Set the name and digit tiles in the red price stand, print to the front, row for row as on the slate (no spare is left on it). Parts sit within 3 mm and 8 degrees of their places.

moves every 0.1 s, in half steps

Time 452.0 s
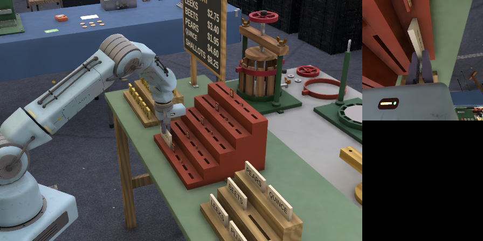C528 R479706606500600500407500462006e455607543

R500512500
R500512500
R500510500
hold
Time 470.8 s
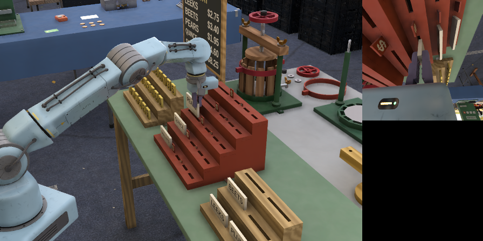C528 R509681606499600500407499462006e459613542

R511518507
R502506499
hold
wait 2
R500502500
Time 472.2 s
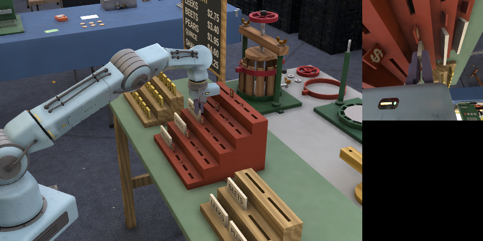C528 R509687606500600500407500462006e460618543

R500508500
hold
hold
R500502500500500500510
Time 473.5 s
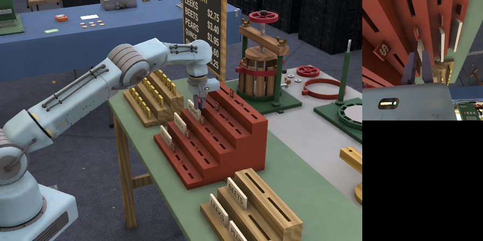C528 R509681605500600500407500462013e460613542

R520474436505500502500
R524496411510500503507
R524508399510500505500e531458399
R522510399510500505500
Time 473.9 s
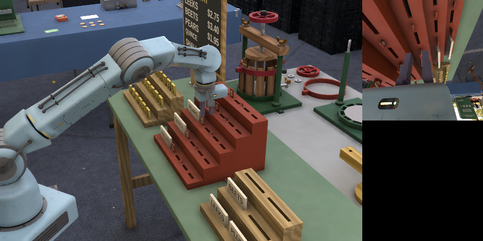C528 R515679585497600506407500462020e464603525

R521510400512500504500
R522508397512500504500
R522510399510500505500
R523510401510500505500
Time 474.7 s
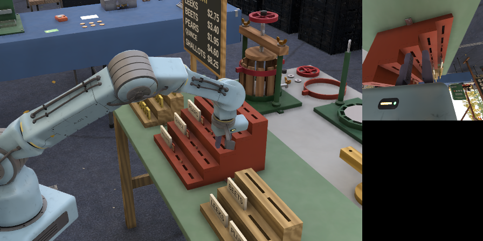C528 R525683541491597523407500463020e470598486

R522510399511500507500
R521510402510500505500
R523510401512500504500
R524512399512500504500e503534423
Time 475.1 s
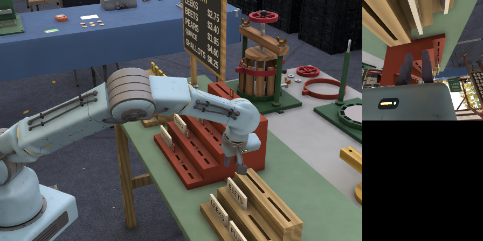C528 R530685519487594532407500463020e471602469

R527516400510500505500
R527518406508500504500
R524522422505500502500
R518524443505500502500
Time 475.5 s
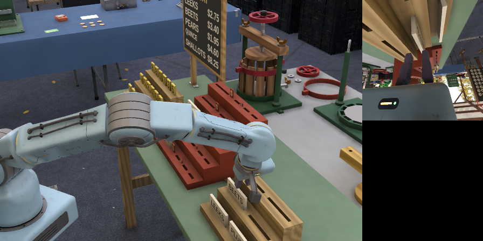C528 R535689501485592537407500463020e471610457

R511520471
R505514490
R500508500
hold
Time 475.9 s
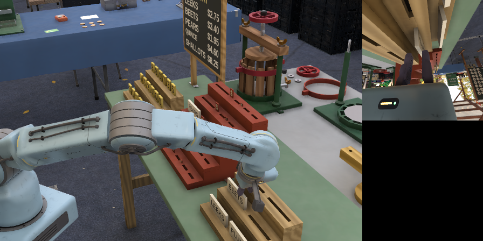C528 R536692497484591538407500463020e472613455

hold
hold
R500514500
R500530500497500499500
R503536501
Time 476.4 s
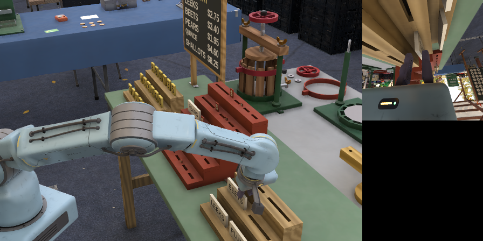C528 R536695497485592537407500463020e473615455

R506530504
R505518502
hold
hold
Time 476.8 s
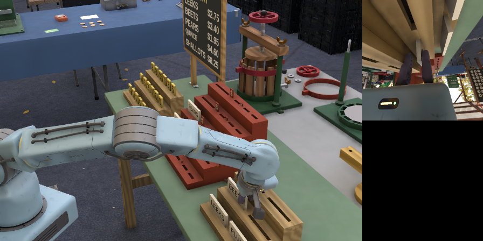C528 R537699498485592537407500463020e474618456

R500500500500500500480
hold
hold
hold
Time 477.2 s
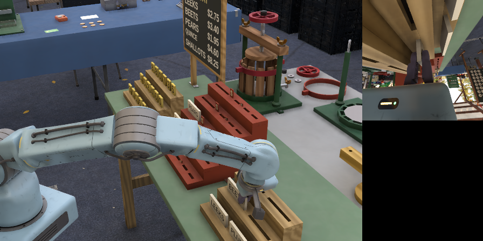C528 R537699498485592537407500463008e474618456

hold
hold
hold
hold
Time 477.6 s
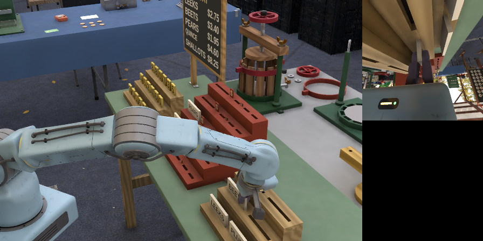C528 R537699498485592537407500463006e474618456

R500482500
R498462501
R496446512
R489442529
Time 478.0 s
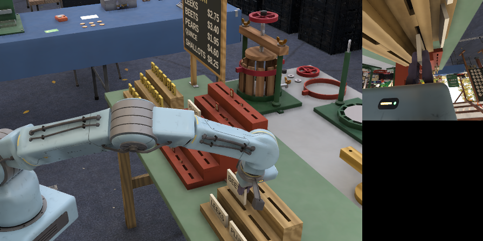C528 R537690500485592537407500463006e473613456

R480450558
R471462582502500499500
R471472595
R472476598501500497500e498474537
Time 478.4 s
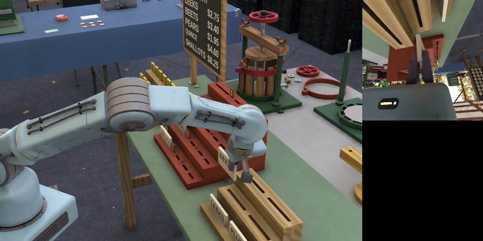C528 R531683517485592537407500463006e471604463

R475478600
R476480601501500497500
R476480603503500497500
R475480600
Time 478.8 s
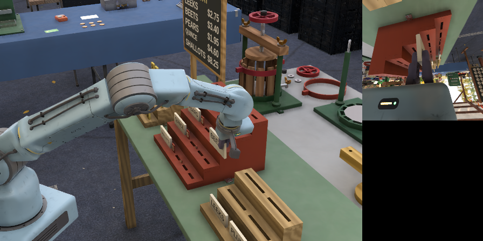C528 R526679537487591538407503463006e470600473

R475480600501500497500
R474482602501500497500
R474482598501500497500
R474480598501500497500
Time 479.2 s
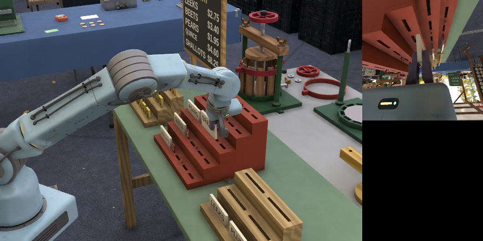C528 R520674559489591539407504463006e470597487

R475480600501500497500
R474480602501500497500
R477480599501500497500
R478482601501500497500
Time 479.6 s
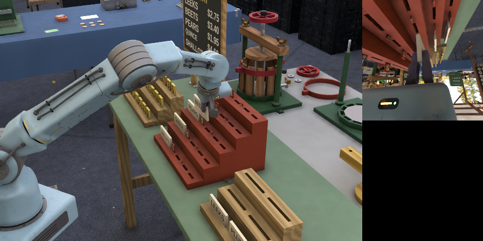C528 R514670581490591540407506463006e468597502

R485484603501500497500
R495488601501500497500
R515494592503500497500
R529502579
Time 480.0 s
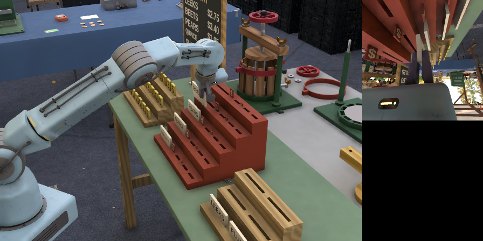C528 R513668602492591540408508463006e467604519

R536510562501500497500
R536524545
R529526524
R516522509
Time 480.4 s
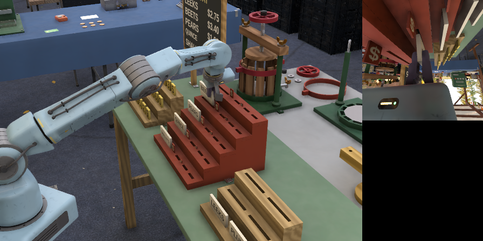C528 R521672613493591541408509463006e467618533

R504510501
hold
R500500500
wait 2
R500502500
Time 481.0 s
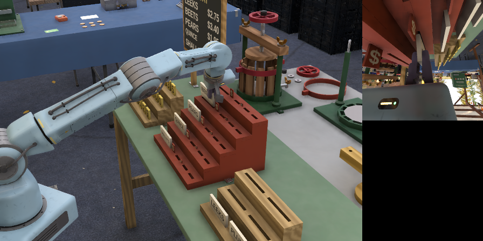C528 R521673613493591541408510463006e468620533

R501506502
R501510502499500498500
R501512502
R502512499
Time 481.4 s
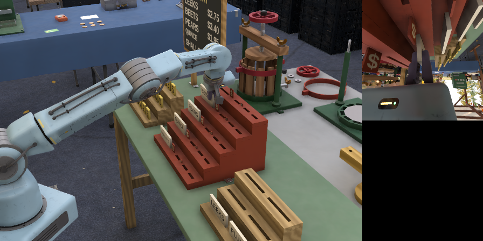C528 R521675613494591540408510463006e468620534

R502512499
R500510500
R500506500
hold
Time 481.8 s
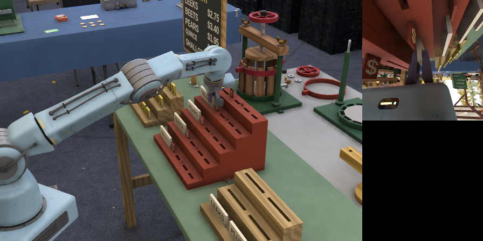C528 R521677613494591540408510463006e468621534

hold
hold
R500500500500500500512
hold
hold
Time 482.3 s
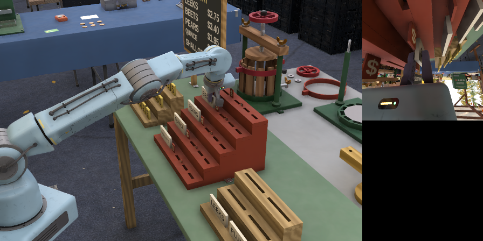C528 R521677613494591540408510463018e468621534

hold
hold
hold
hold
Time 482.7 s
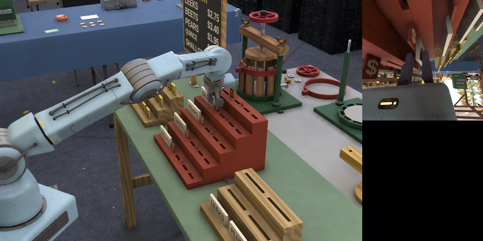C528 R521677613494591540408510463018e468621534

hold
hold
hold
hold
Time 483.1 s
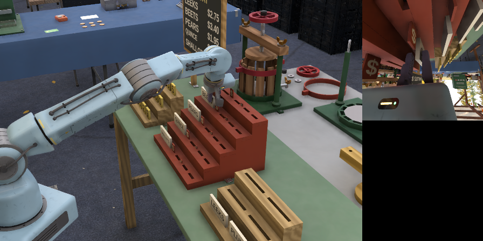C528 R521677613494591540408510463018e468621534

hold
hold
hold
hold
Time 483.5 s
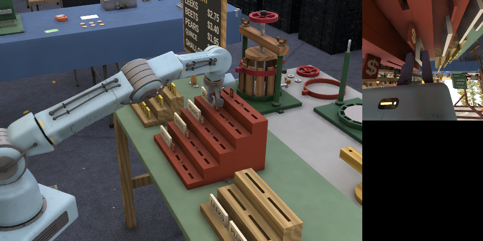C528 R521677613494591540408510463018e468621534

hold
R497476499
R494452496
R491442480
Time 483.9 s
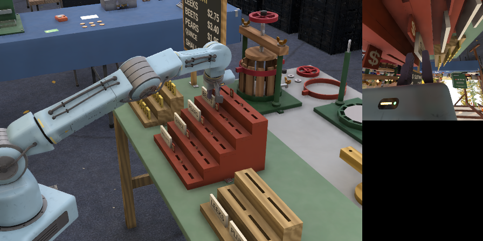C528 R521672612494591540408510463018e467618533

R490454459498500501500e503448453
R492476429496500499500
R492500408493500498500
R494516396491500499500
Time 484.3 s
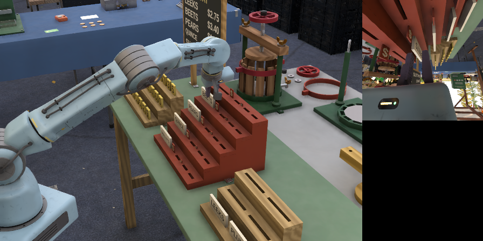C528 R519667598495592538408510462018e468605519

R497526398489500499500
R498534397487502500500
R498534397487502500500
R501534398489500499500
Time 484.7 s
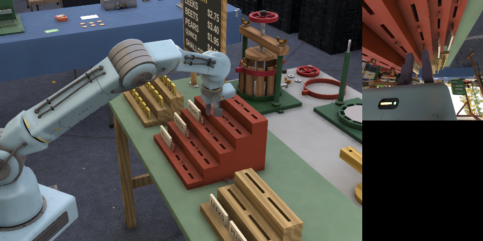C528 R518672579495595531408507463018e468597504

R501534398489500498500
R501534398489500498500
R500532401487500500500
R502532400487500500500
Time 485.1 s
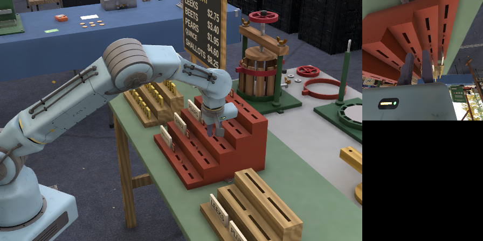C528 R519680554496598522408505462018e467593493

R500532401489500498500e498492450
R501534398489500498500
R502534400489502499500
R502534400489502499500
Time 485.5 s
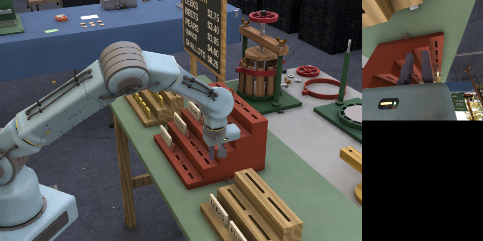C528 R519688532498599514407503462018e466592482

R502532400489500498500
R503532399489500498500
R505532399489500499500
R510532399489500499500
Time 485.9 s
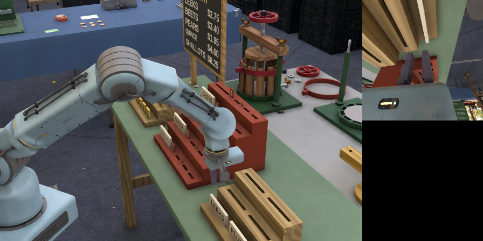C528 R520695510499600506407501462018e465592474

R516530404489500499500
R518530422
R517528444496500499500
R510520469
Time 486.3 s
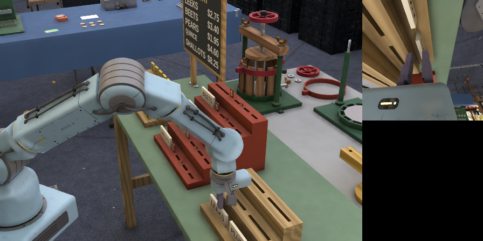C528 R523701492499600500407499462018e467596467

R503514490
R500506500
hold
hold
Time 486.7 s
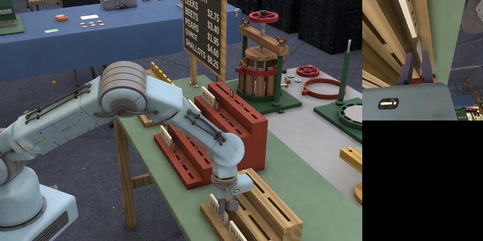C528 R524703491499600500407499462018e468597467

hold
R499512503
R499522503499502498500
R503524503
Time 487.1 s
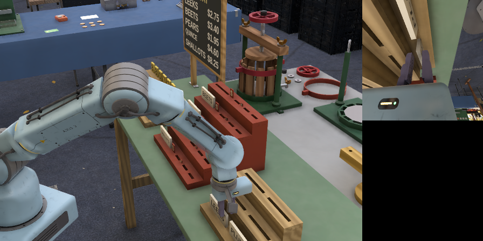C528 R524706492500600500407500463018e468598468

R505520502
R504512501
hold
hold
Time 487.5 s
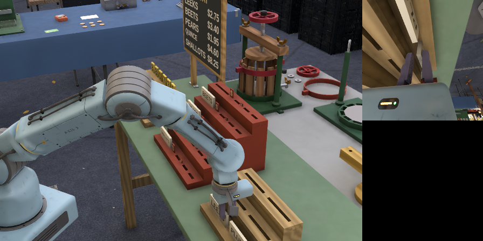C528 R524708492500600500407500463018e470600468

R500500500500500500482
hold
hold
hold
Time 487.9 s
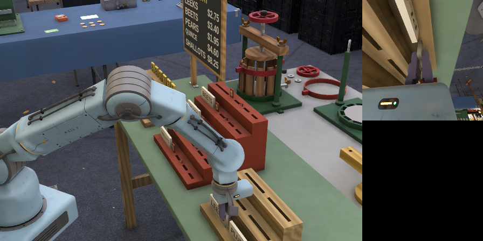C528 R524708492500600500407500463007e470600468

hold
hold
hold
hold
R500480500
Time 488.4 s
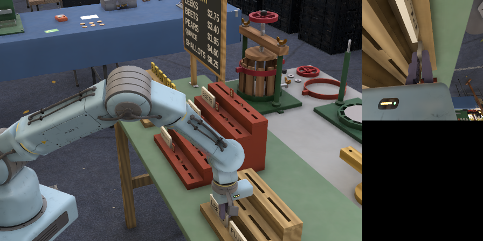C528 R524708492500600500407500463006e470600468

R499460503
R495444510
R493442523e476464504
R488442553501500497500
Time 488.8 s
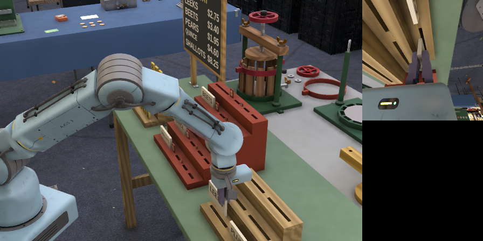C528 R523696496501600500407501463006e466594469

R486450577504500492500
R490458594503500490500
R496464599503500490500
R499466602505498490500
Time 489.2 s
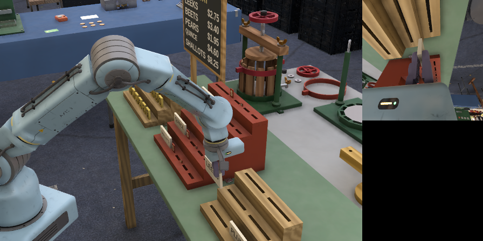C528 R521688513507600502407507463006e462587479

R499464602505498490500
R498466598505500490500
R497466601505500490500
R497464601505500490500
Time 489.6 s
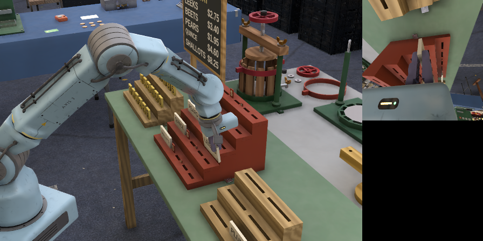C528 R520679538515599506409516463006e459583491

R498464600505500490500
R498466598505500490500
R496466599505500490500e490500552
R496464599503500490500e491504554
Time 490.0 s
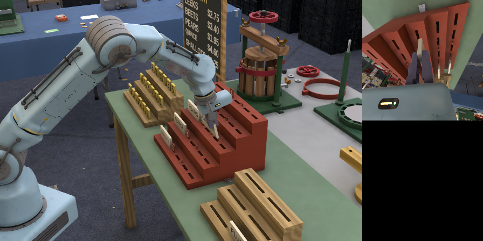C528 R520672560523597509410524464006e457583503

R498464600502500489500e490506556
R497466601504500488500e489508559
R497466601505500490500
R499464602505498490500
